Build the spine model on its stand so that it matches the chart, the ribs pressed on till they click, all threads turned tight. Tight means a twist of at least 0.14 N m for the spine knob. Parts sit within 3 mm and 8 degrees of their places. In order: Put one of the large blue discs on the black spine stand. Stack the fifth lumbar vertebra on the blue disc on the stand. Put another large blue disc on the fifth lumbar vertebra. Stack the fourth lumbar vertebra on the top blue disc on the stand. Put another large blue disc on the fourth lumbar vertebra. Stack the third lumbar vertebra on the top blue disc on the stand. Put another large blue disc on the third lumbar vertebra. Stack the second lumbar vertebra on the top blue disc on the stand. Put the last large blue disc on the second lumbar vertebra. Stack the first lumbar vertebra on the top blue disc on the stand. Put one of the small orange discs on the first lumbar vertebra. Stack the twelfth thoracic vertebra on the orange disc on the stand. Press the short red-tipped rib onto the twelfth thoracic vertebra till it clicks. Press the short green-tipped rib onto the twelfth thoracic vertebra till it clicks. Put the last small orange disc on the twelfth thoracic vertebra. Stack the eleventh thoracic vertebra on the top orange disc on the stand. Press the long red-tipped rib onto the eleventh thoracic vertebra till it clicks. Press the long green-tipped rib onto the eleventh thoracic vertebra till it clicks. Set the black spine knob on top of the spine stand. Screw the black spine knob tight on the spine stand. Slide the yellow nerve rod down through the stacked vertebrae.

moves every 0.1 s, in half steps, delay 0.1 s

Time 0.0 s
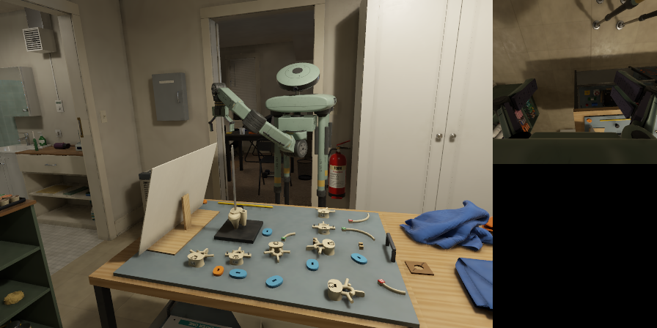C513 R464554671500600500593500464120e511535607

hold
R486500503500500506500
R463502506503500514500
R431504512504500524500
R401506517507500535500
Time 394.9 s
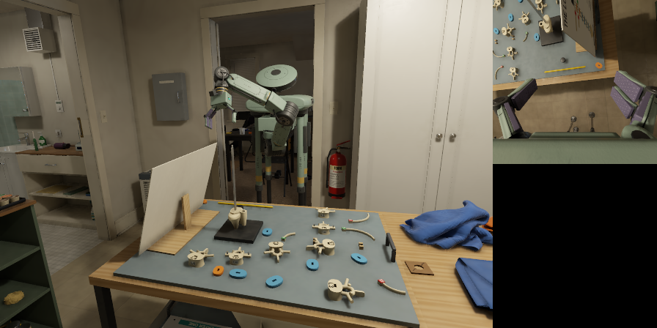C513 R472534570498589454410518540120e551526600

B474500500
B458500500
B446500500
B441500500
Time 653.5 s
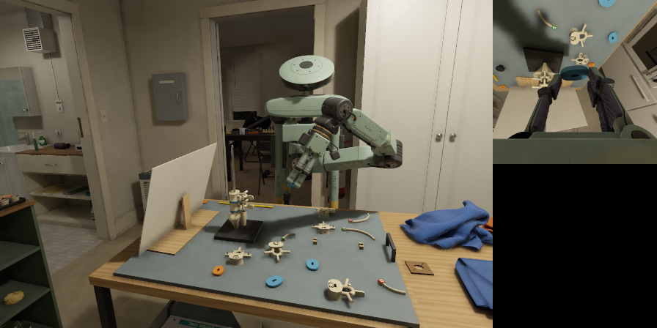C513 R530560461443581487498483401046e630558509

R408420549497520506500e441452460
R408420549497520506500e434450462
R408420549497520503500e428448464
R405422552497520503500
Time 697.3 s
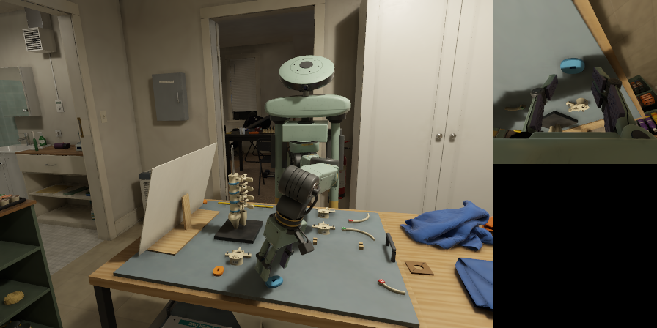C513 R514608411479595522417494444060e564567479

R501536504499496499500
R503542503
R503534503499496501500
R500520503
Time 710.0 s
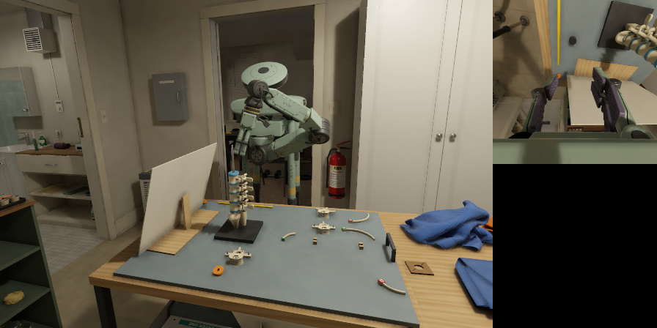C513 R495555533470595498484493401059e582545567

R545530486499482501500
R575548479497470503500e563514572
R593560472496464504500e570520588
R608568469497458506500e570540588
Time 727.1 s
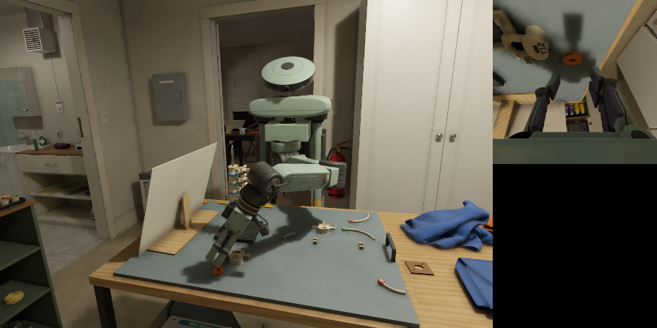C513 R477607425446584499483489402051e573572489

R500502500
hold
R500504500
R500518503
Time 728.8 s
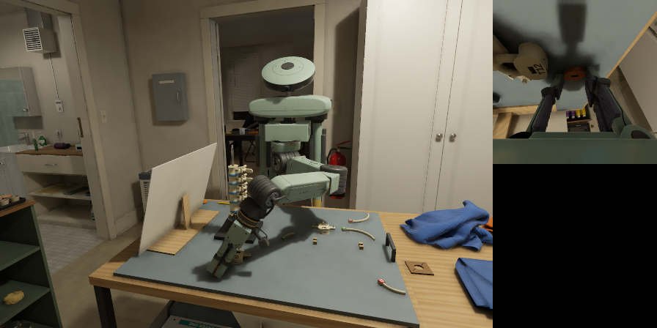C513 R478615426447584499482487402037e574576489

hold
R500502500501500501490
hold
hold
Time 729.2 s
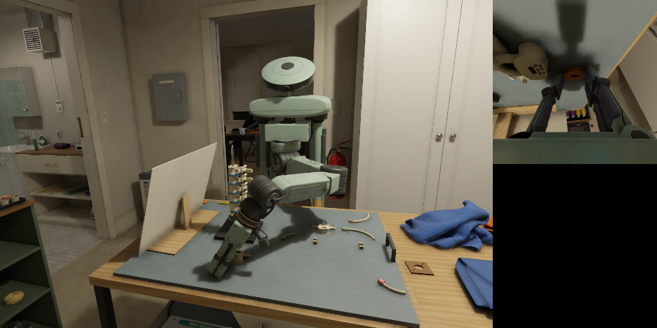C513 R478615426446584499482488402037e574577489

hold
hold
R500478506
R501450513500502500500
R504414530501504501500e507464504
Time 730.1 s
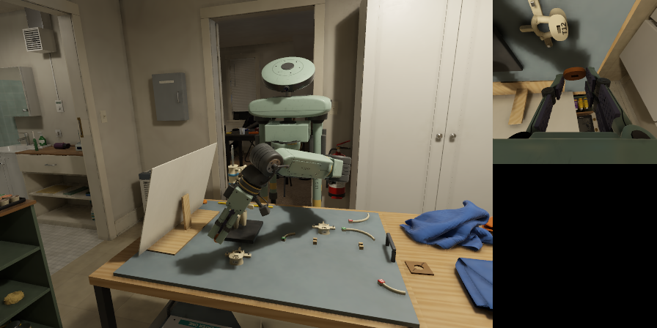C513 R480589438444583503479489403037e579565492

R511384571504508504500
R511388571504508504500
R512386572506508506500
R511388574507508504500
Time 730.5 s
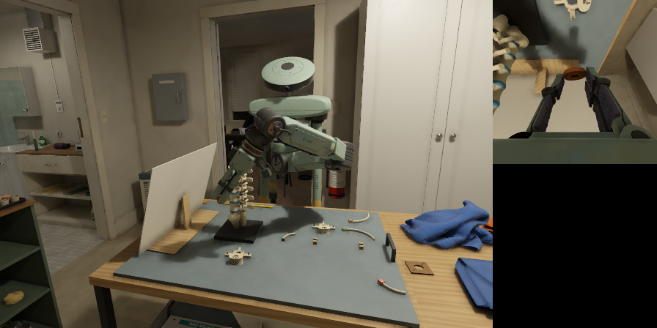C513 R482568450443582507475490404037e582557495

R512390575506506503500
R512390578503506503500
R514392579503506503500e503452523
R517400585500504500500e507454527
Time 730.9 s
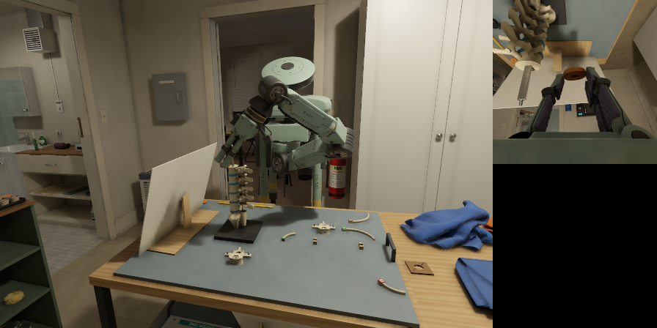C513 R484546466441580511471492405037e584547500

R517416588496502496500e513452533
R518456578490498493500e521460535
R515490561489496489500
R510506533493496493500
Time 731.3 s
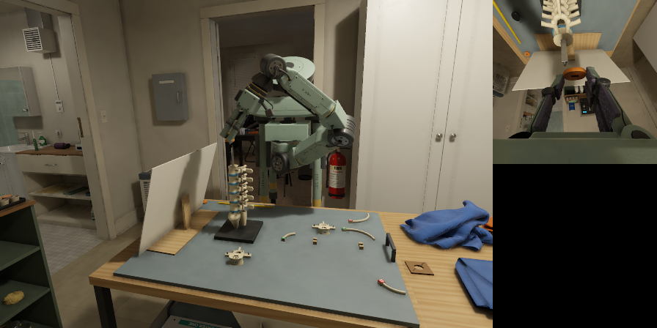C513 R488532484445583506472488405037e588536509

hold
hold
hold
hold
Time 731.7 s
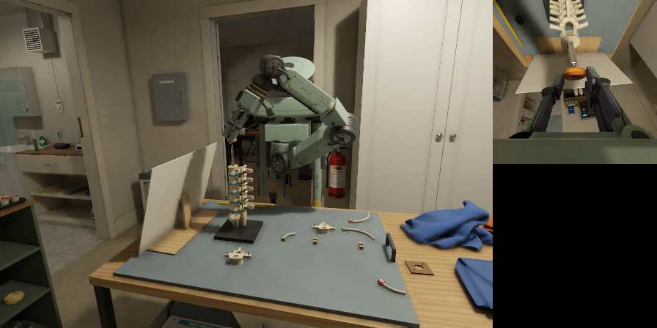C513 R489533485446584505472487405037e589535509

hold
R499506499
R499510499
R499512499501502499500
R499512499
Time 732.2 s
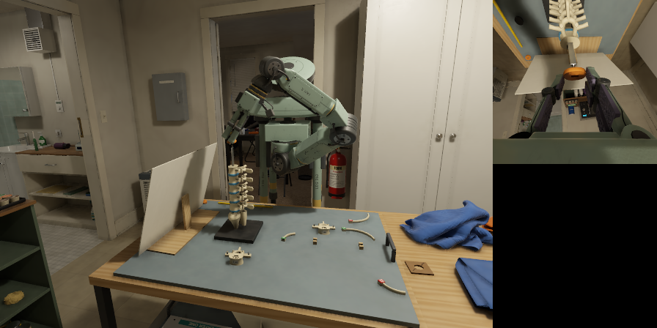C513 R489534485446584505472487405037e589536509

R499510499500500500500
R500508500
hold
R503502500
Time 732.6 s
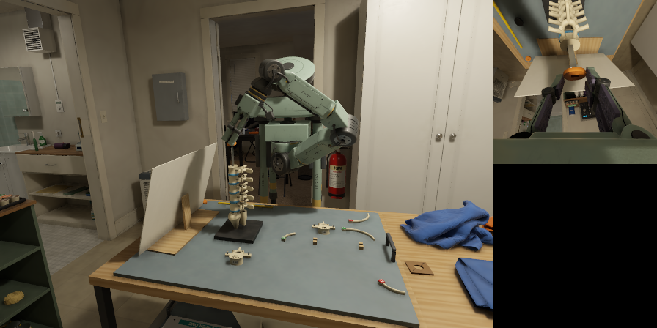C513 R489536485446584505472487405037e590537509

hold
R501502499
R501502499
R500506500
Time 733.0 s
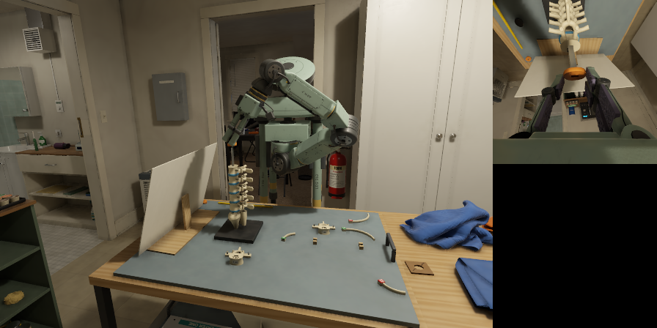C513 R489536484446584505472487405037e590537509

R499508501
R499510501
R499512501
R500510500
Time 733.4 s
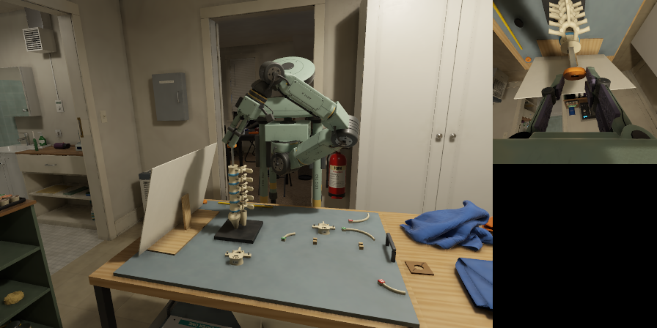C513 R489538485446584505472487405037e591538509

R501506499
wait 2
R499500499
hold
R499504499
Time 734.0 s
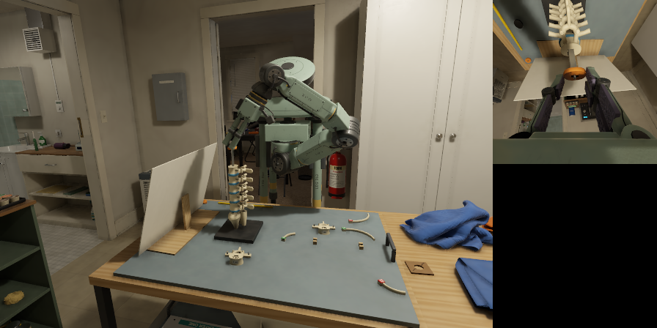C513 R489539485446584505472488405037e591539509

R500508500
R500510500
hold
hold
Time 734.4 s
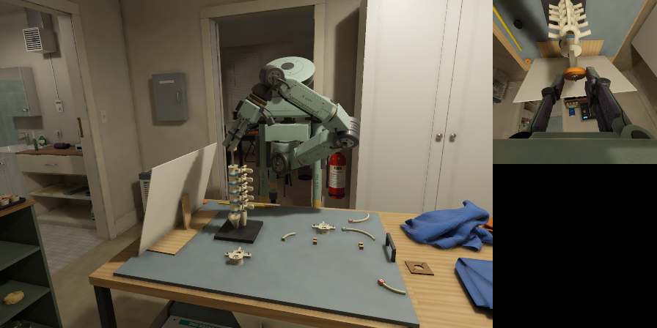C513 R489540485446584505472487405037e592539509

hold
R500514500
R501530499
R501548499
R501556499e518534493
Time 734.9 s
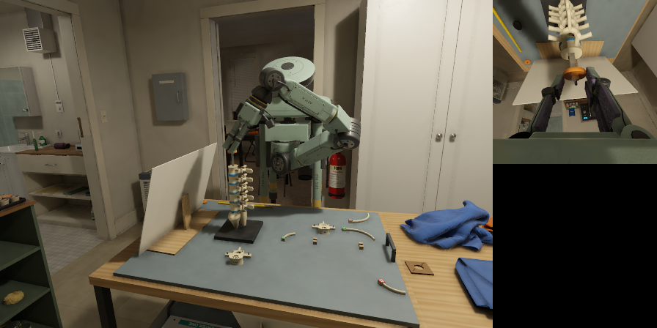C513 R489543485446584505472487405037e593541509

R500550500
R500536500
R500518500
R500506500500500500513
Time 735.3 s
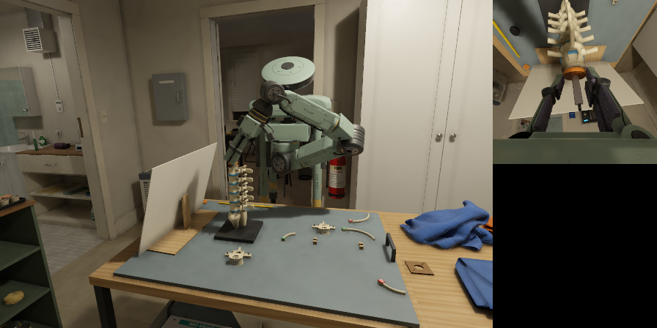C513 R489553485446584505472487405037e596547508

hold
hold
R500500500
hold
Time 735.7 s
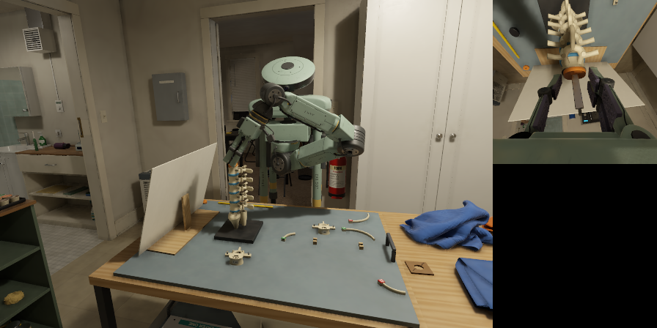C513 R489554484446584505472487405049e596547508

hold
R524492493499502499500
R545484480496508499500
R551480446484522496503
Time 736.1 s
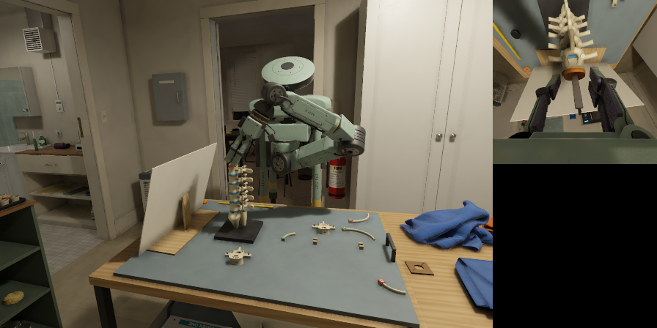C513 R492553484447584505471487405050e597547508

R536486414473538490504
R506506398468548484500
R483528398465554481500
R475558409468556479500
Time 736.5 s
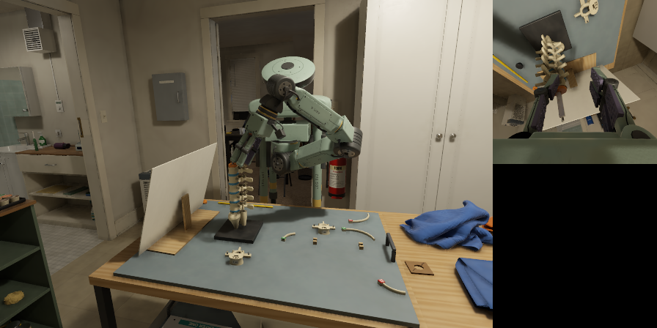C513 R496553464455589503441473424054e588547502

R478582421470556476500
R482600431473556473500e445534462
R483610438476558473503
R485620442480560472500
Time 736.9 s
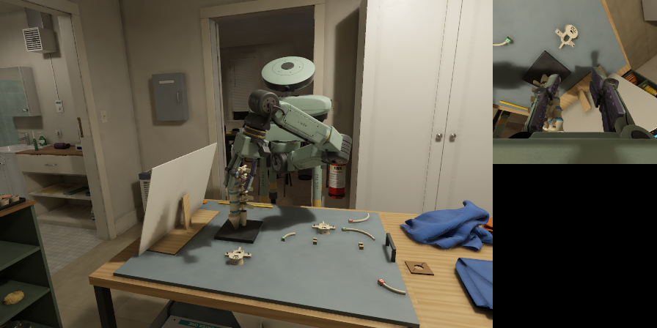C513 R493568451470595501415474454054e579551496

R486624443485560470500
R489624449489556472500
R492624452492554472500
R493604462494546477500
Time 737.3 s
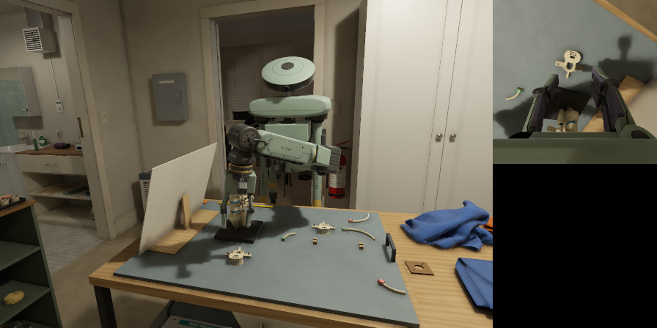C513 R490596439492600501400492499057e566561489

R496574473496534482500
R497538486496518490500
hold
hold
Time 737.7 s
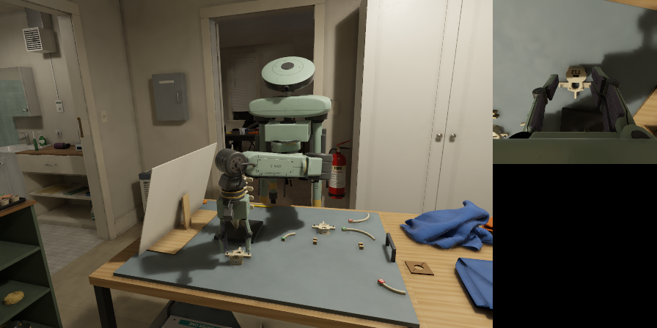C513 R489606435500600500401500516057e561564487

hold
R499518504
R497534506501500501500
R497542506
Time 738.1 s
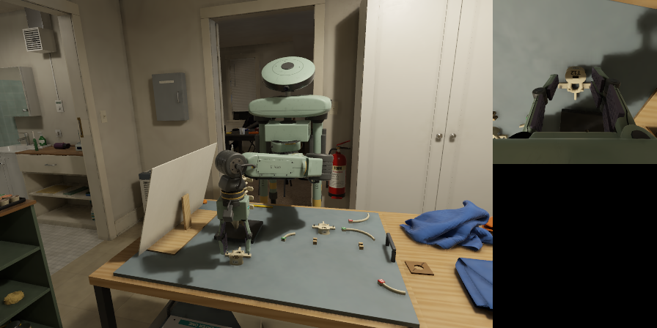C513 R489610436500600499401500516057e562566487

R500534503
R500520503
hold
hold
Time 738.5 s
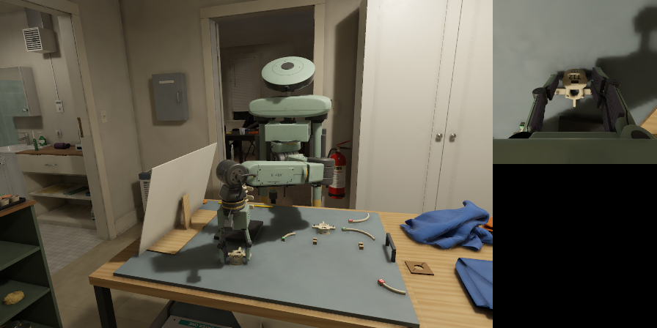C513 R489614436500600500401500516057e563568487

R500500500500500500476
hold
hold
hold
hold
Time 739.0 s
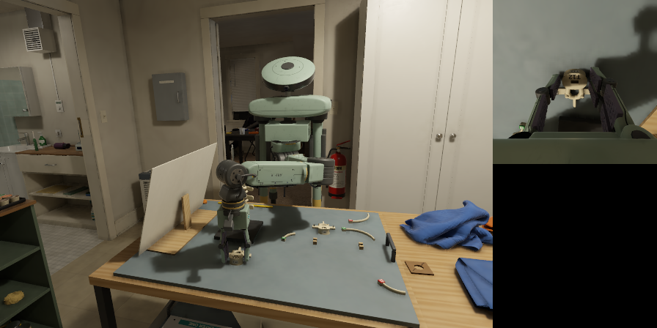C513 R489614436500600500401500515047e563568487

hold
hold
hold
hold
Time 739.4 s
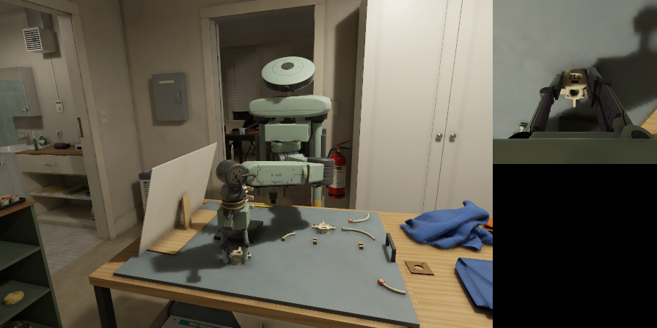C513 R489614436500600500401500515041e563568487

hold
R499480501500506500500
R499460504500516500500
R497454508500532500500
R499464513500548500500e497474503
R497478514500558500500e503472506
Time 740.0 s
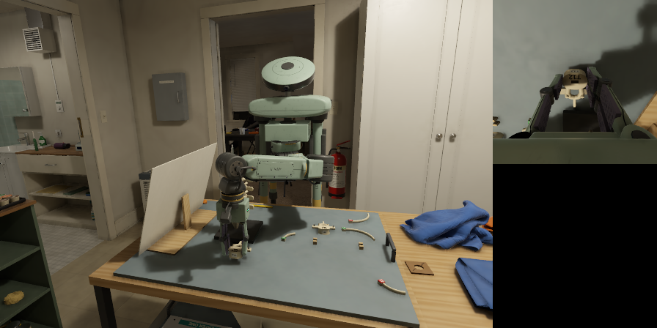C513 R489608437500600500404500527041e562565487

R497486514500560500500
R497496514501558499500
R496502516501558499500
R496506516500560500500
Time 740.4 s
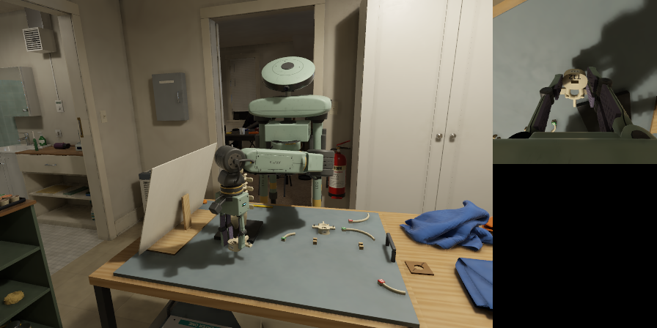C513 R488605440500600500423500563041e563562488

R496510516500560500500
R497518514501558501500
R496528513501554501500
R497536508500538500500
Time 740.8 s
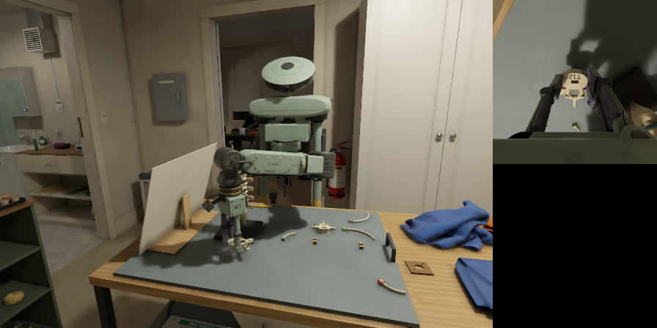C513 R487607443500600500457500590041e564564488

R499538507500522500500
R500526503500510500500
hold
hold
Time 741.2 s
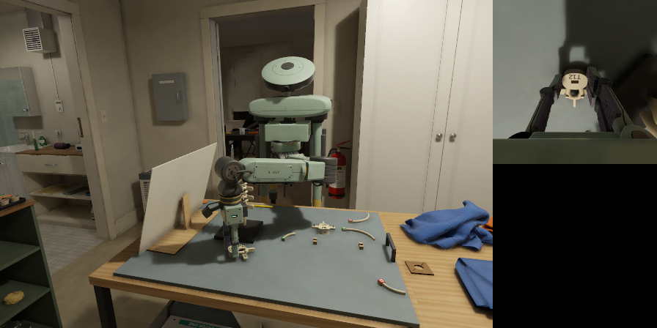C513 R487614445500600500475500597041e565567487

hold
R500500500500500500515
hold
hold
hold
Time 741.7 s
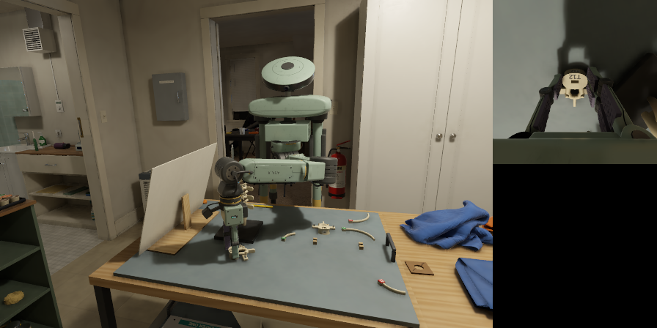C513 R487614445500600500475500597045e565567487

hold
hold
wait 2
R500482500501490501500
R500466500501478504500
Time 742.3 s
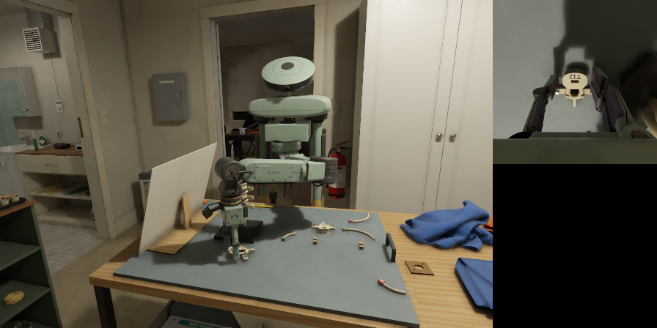C513 R487614445500600500475500597056e565567487

R501462501501460507500
R501472501503446511500
R501482501504440513500
R503488500506438511500
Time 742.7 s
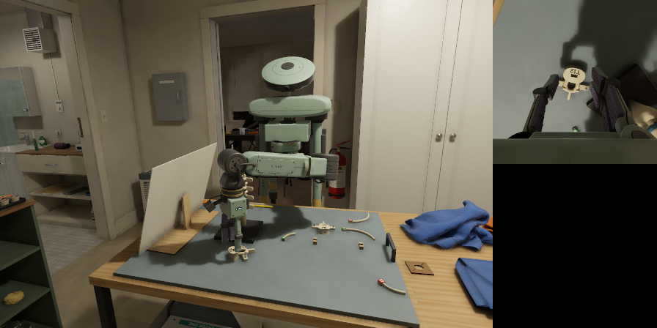C513 R487607445494600501447496585056e568565489

R501492501508438511500
R501494501510438513500
R501498501510436513500
R501498501510436513500
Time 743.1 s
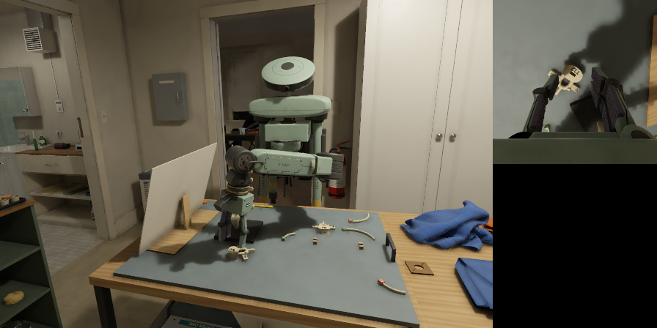C513 R487606445484599502416486553056e573565490

R500498500511438511500e523512506
R500498500513440510500
R501500499513438510500
R501500501514438511500
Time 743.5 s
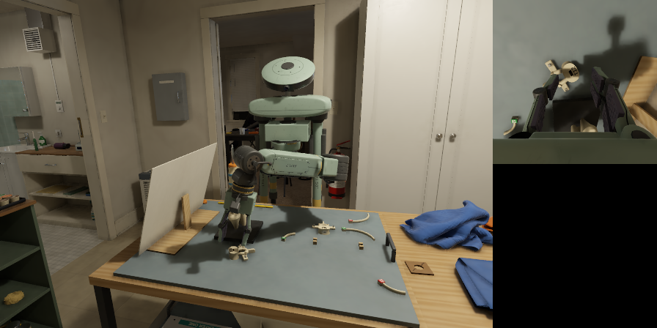C513 R487605445477597501404477516056e576567491

R500500500514438511500
R500500500514440511500
R500502500517440511500
R500502500517440511500
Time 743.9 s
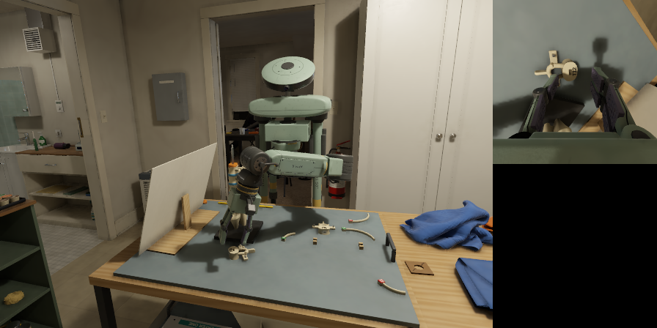C513 R488605445469595498411470466056e582567493

R500500500518440513500
R500500500518440513500
R500500500518440513500
R500502500521440513500
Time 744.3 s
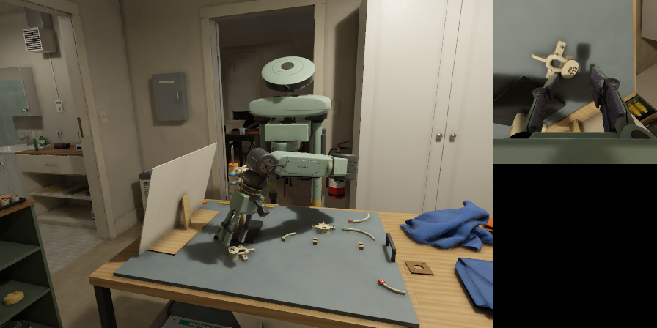C513 R488606445462592496436470429056e587567495

R500500500523440514500e521510510
R499500499523442514500
R499502499523442514500
R499502499524442516500
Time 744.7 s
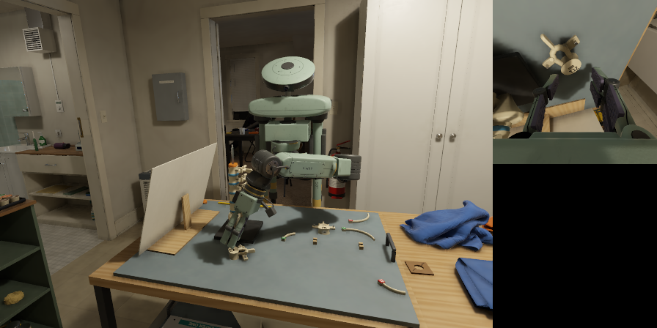C513 R487606445456589492475479405056e590568497

R500500500524446516500
R501500499523448514500
R500502500518456513500
R500502500513470510500
